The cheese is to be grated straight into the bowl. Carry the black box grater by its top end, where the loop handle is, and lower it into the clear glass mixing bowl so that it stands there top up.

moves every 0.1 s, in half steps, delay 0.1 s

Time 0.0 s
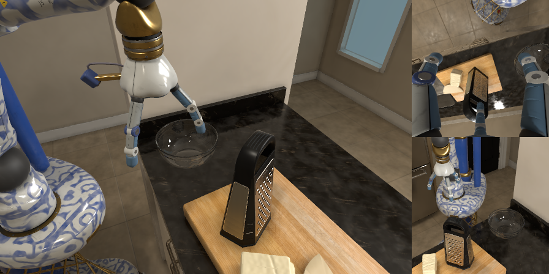C539 R476579349500600500538500592142t500418647i571541647m429541647e400538363

hold
R500494500
R500480500e500482500
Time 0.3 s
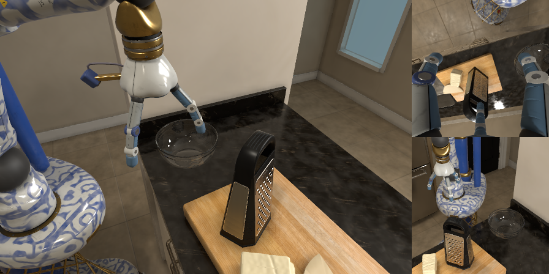C539 R476579349500600500538500592142t500418647i571541647m429541647e400538363

R500464500e500464500
R500454500e500454500
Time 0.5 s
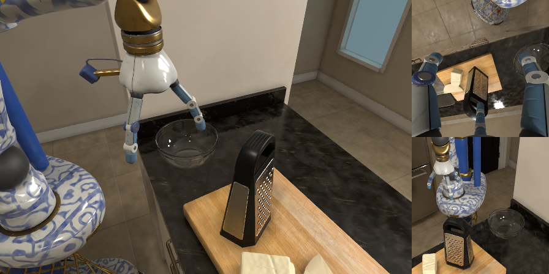C539 R476575349500600500538500592142t500418647i571541647m429541647e400535363

R500454500e500456500
R500462500e498456501
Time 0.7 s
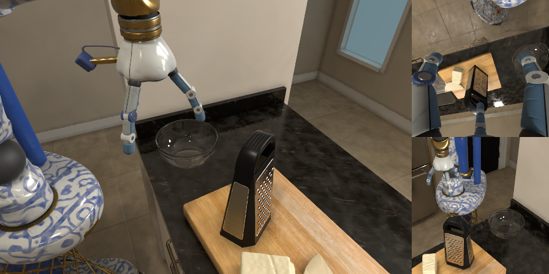C539 R476570349500600500538500592142t500418647i571541647m429541647e400530363

R500478500e497470500
hold
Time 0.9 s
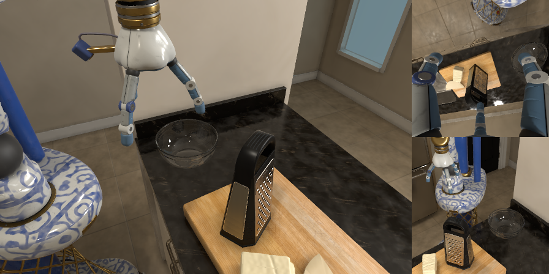C539 R477567349500600500538500592142t500418647i571541647m429541647e400528363

hold
hold
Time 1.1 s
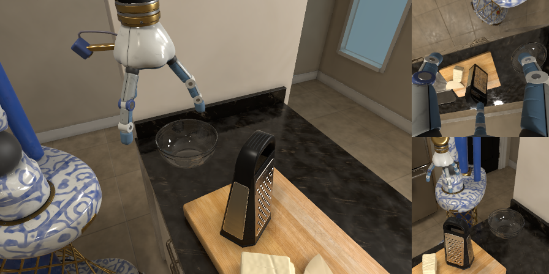C539 R477567349500600500538500592142t500418647i571541647m429541647e400526363

hold
R500500500500502500500
R507500499500508500500t500506500i495497500m505497500
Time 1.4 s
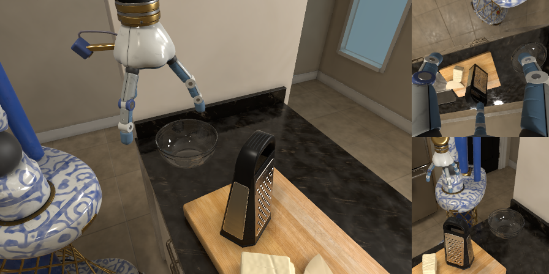C539 R476567349500600500538500592142t500418647i571541647m429541647e400526363

R517502499500518497500t500512500i490494500m510494500
R529504498501530494500t500511500i490494500m510494500
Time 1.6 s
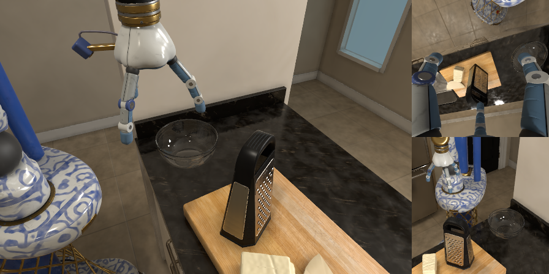C539 R478567349500600500542500591140t500422647i567539647m433539647e401527363

R537504499502540493500t500509499i491495499m509495499
R547506499504550492500t500506500i497498500m503498500
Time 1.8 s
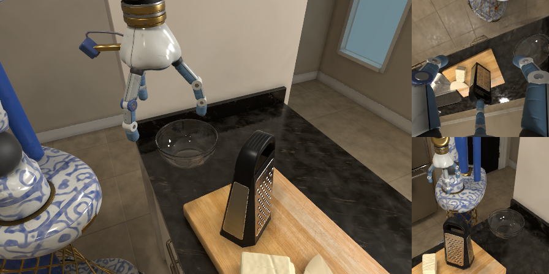C539 R481568349503600500553499585123t500430647i560535647m440535647e403527363

R553508500504558489500t500505500i496498500m504498500
R556508500504560489500t500498501i494497501m506497501
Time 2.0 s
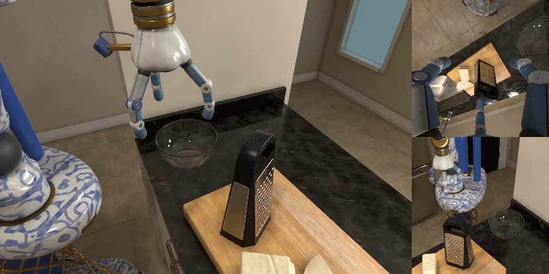C539 R486569349505600501568496573116t500434647i558533647m442533647e407529362

R556506500507562489500t500508501i481489500m519489500
R557508499508562491500t500501500i500500499m500500499
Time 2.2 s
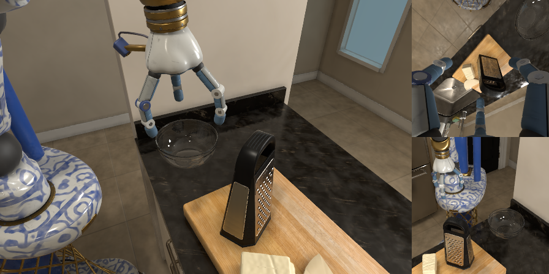C539 R491569349509600500579493560113t500435647i555532647m445532647e409529362

R557508499510560490500t500507500i495497500m505497500
R557508499510560490500t500498499i509505499m491505499
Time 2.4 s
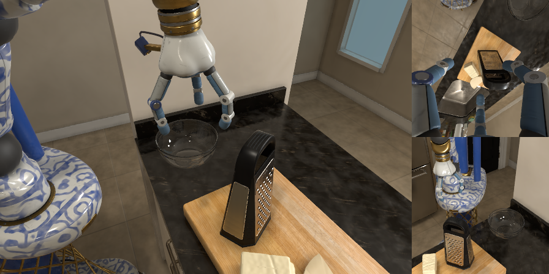C539 R497570348512599501591489540096t500439648i546527647m454527647e413531362

R557508499510560490500
R560510499510560490500
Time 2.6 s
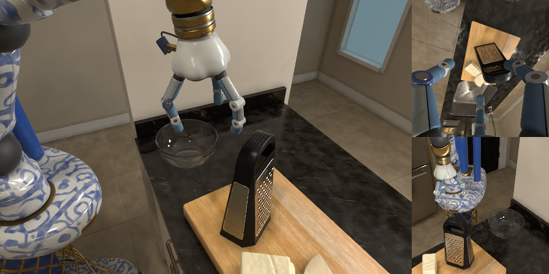C539 R503571348516599502597484519100t500440647i549528647m451528647e418534362

R563512499510560490500
R563512499510560490500
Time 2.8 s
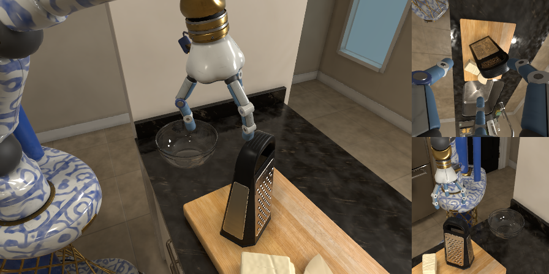C539 R510572348519598501598481497109t500437647i554531646m446531646e422536362

R563514499508558491500
R558512500507550492500
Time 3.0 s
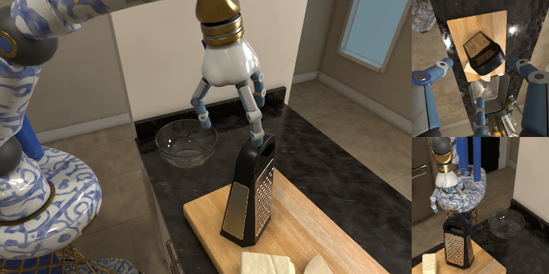C539 R518573348523597500593478469111t500437647i555532646m445532646e430542362

R548512500507540492500
R533508500505528494500
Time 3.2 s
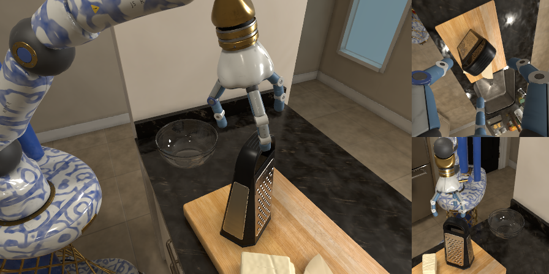C539 R524575348525597498585477453111t500437647i555532646m445532646e435547362

R520504500502518496500
R512500499502510499500
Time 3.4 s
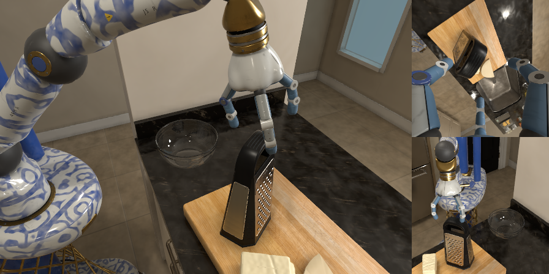C539 R527576348527596497580476445111t500437647i555532646m445532646e438549362

hold
R500500500
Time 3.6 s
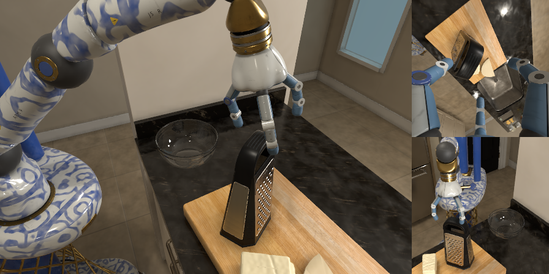C539 R528576348527596497578476443111t500437647i555532646m445532646e439551362

hold
hold
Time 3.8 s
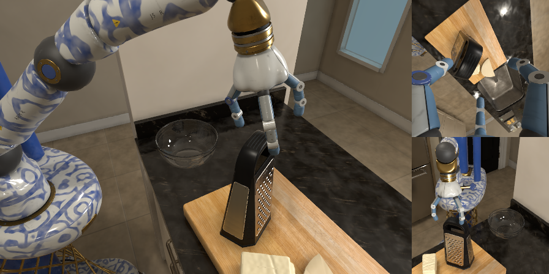C539 R528576348527596497578476443111t500437647i555532646m445532646e439551362

hold
hold
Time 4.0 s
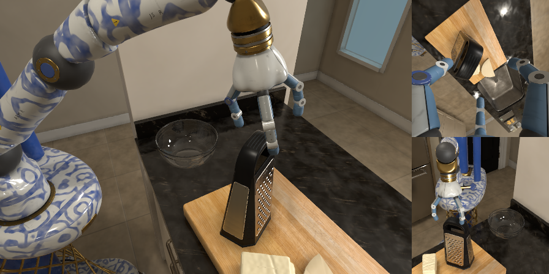C539 R528576348527596497578476443111t500437647i555532646m445532646e439550362

R499496498
hold
hold
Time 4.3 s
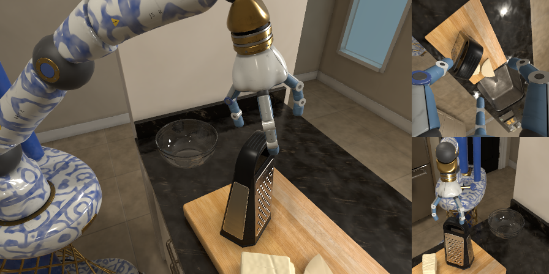C539 R528576348527596497578476443111t500437647i555532646m445532646e439551362

R500500500
hold
hold
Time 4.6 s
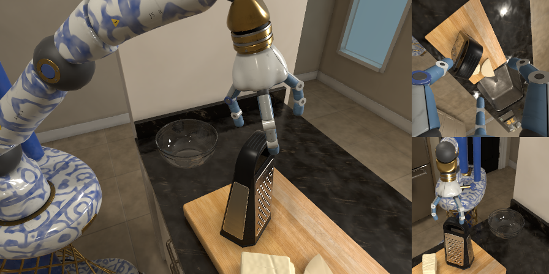C539 R528576348527596497578476443111t500437647i555532646m445532646e439551361

R502512499500500503500
R504526499499500506500
R506540501500500510500
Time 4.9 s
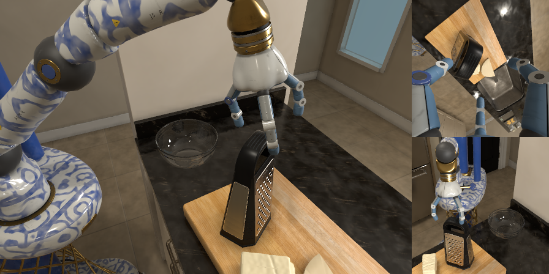C539 R528577348526597497579477443111t500437647i555532646m445532646e440552361

R503544500500500510500
R502538499501500507500
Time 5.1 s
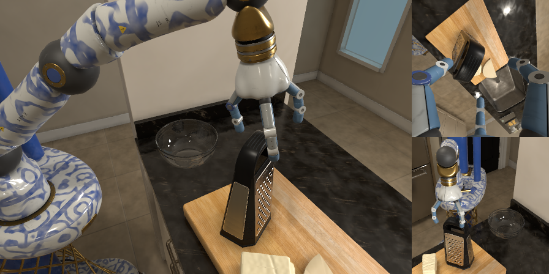C539 R529581348523597497579479443111t500437647i555532646m445532646e441553361

R500526500501500504500
hold
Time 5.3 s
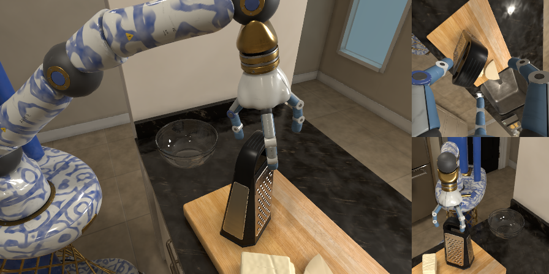C539 R529585348520598497580482443111t500437647i555532646m445532646e442554362

R500504500
hold
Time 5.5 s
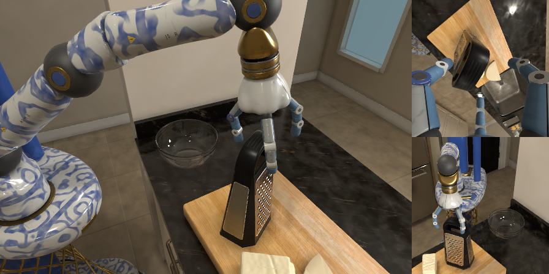C539 R529587348519598497580483443111t500437647i555532646m445532646e442554362

hold
Rt500513500i490495500m510495500
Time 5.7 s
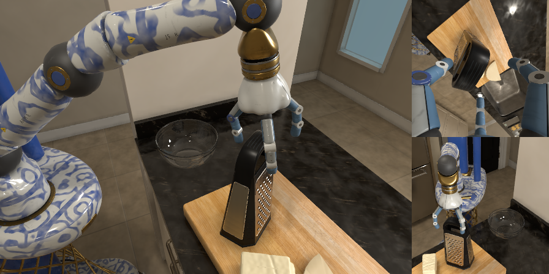C539 R529587348519598497580483443111t500437647i555532646m445532646e442554362

Rt500514500i483490500m517490500
Ri493496504m507496504
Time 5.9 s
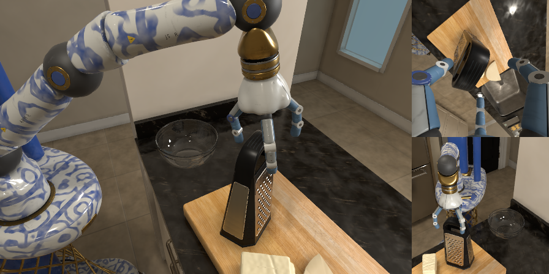C539 R529587348519598497580483443106t500440647i553531646m447531646e442554362

Ri493496503m507496503
Ri492495503m508495503
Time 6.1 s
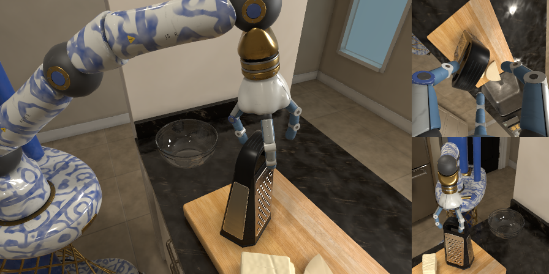C539 R529587348519598497580483443084t500450647i543525647m457525647e442554362

Rt500501500i488493501m512493501
Ri488493500m512493500
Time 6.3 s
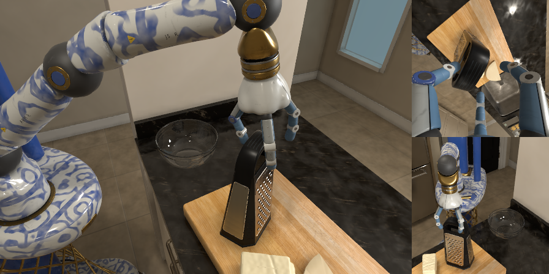C539 R529587348519598497580483443077t500451647i539522650m461522650e442554362

Ri487493499m513493499
Ri488493499m512493499
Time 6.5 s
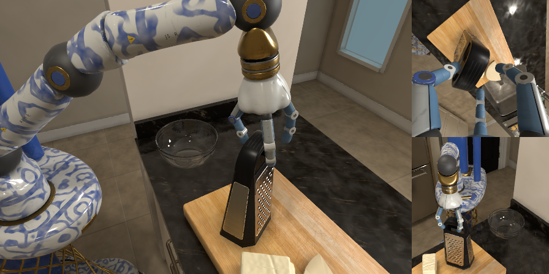C539 R529587348519598497580483443065t500451647i531518650m469518650e442554362

Ri488493499m512493499
Ri488493498m512493498
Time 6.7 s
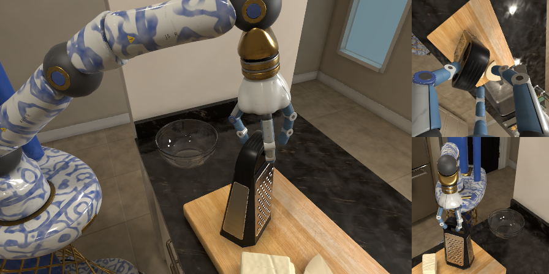C539 R529587348519598497580483443054t500451647i524514649m476514649e442554362

Ri488493497m512493497
Rt500503500i494496498m506496498
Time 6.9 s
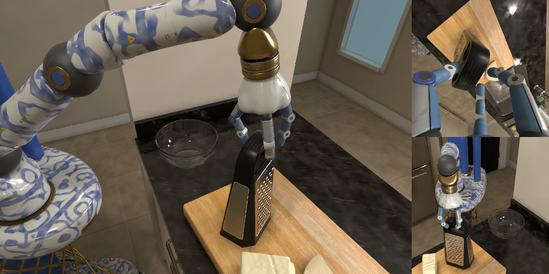C539 R529587348519598497580483443043t500451647i517510648m483510648e442554362

Rt500505500i493496499m507496499
Rt500505500
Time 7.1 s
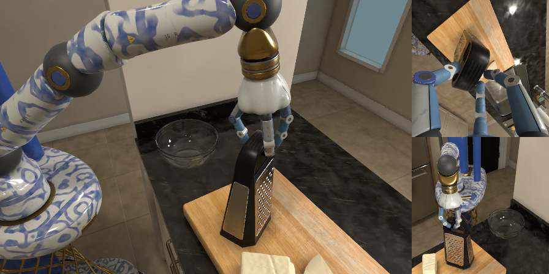C539 R529587348519598497580483443035t500453647i512507647m488507647e442554362

Rt500501500i495497500m505497500
Rt500499500i495497500m505497500
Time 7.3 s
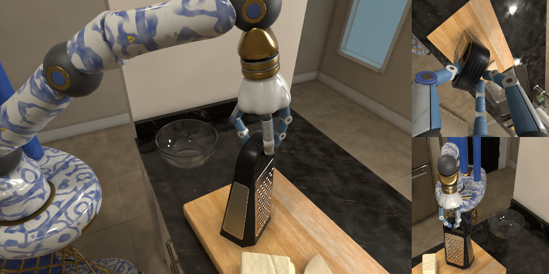C539 R529587348519598497580483443028t500455647i509505647m491505647e442554362

Rt500501500i496498499m504498499
Rt500513498i487493491m513493491
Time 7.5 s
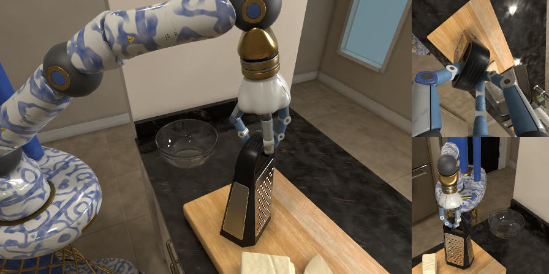C539 R529587348519598497580483443026t500454647i507504648m493504648e442554362

Rt500524494i476487480m524487480
R498496501t500531490i470483471m530483471
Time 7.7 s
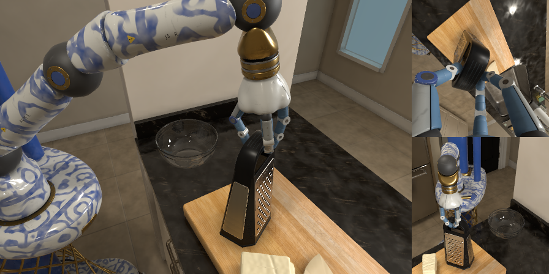C539 R529587348519598497580483443023t500455647i506503647m494503647e442554362

R491484505
R481468508t500530490i470483472m530483472
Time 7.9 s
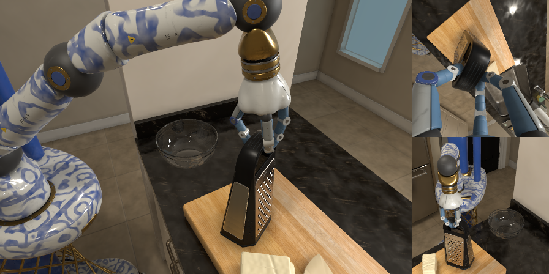C539 R529587348519598497580483443020t500457646i505502645m495502645e441553362

R467450516
R458438528
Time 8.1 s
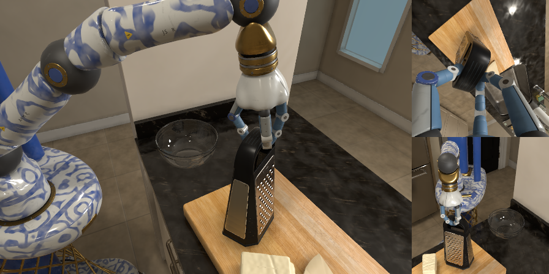C539 R527584349520598497580482443020t500457646i505502645m495502645e440552362

R451436548501500502500
R447446569
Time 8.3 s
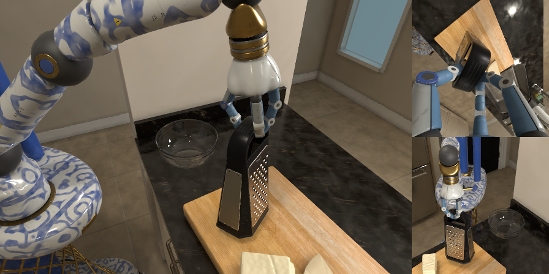C539 R522576352520598497580482443020t500457646i505502645m495502645e435546365

R449458585i470483473
R453470592
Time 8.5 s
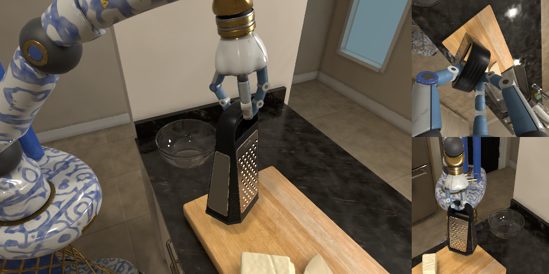C539 R517571360519598497580483443020t500457646i505502645m495502645e429541369

R455480598
R456484597
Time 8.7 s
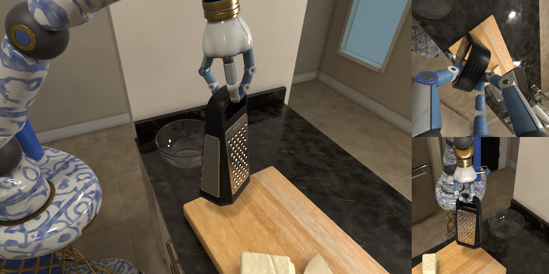C539 R512569371519598497580482443020t500458646i505502645m495502645e423537373

R455488598
R456492600
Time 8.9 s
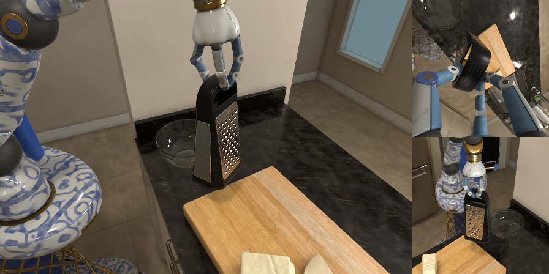C539 R509568378519598497580482443020t500458646i505502645m495502645e421536375

R455494598
R456496600
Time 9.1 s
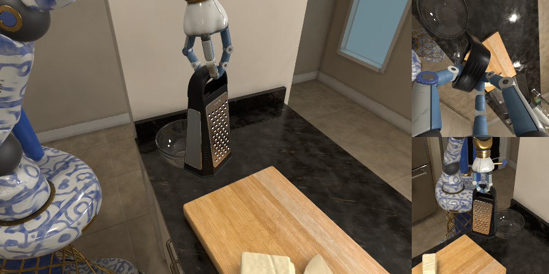C539 R503567392519598497580482443020t500458646i505502645m495502645e415533380

R456500597
R458504593
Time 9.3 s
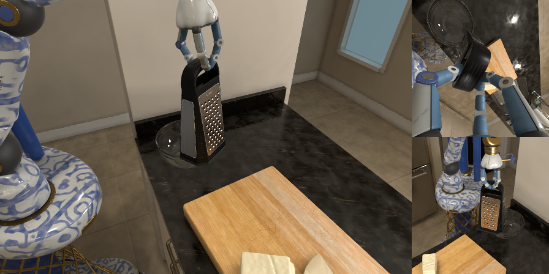C539 R500567400519598497580483443020t500458646i505502645m495502645e413532381

R465504578
R469504565
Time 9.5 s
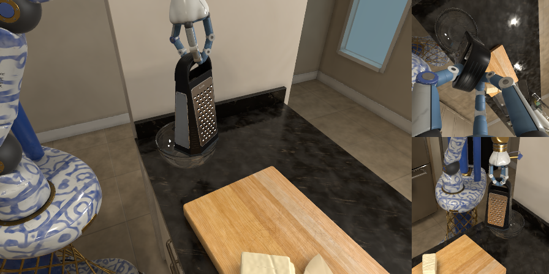C539 R494568412519598497580483443020t500458646i505502645m495502645e410532385

R477502546
R485500529
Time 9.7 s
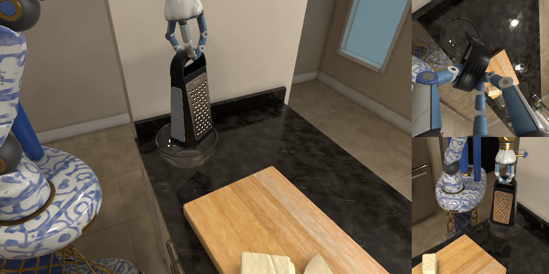C539 R491569418519598497580483443020t500458646i505502645m495502645e409532387

R493498513
R498498504
